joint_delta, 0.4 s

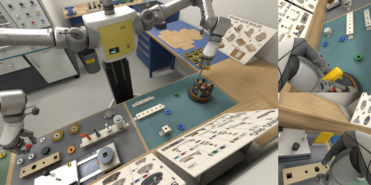R joints 54 112 -73 106 -112 49 -109, 474 -614 170, 0 1 -100, 71 -70 0, 10, tips 16 33 135, 17 71 136, 7 47 81, -11 43 71. L joints 55 102 -56 126 114 -47 -30, 505 386 223, 3 6 -100, -49 87 4, 9, tips 16 -32 134, 26 -59 136, 7 -57 135, -12 -47 60. Torso joints 770. Camera 897 -240 732, -60 27 -75, 47 88 -6

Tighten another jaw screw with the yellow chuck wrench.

R500500500500500500500501t500500500i500500500m500500500r500500500 L490499495504488517498491t505450472i493527485m498523485r500501500
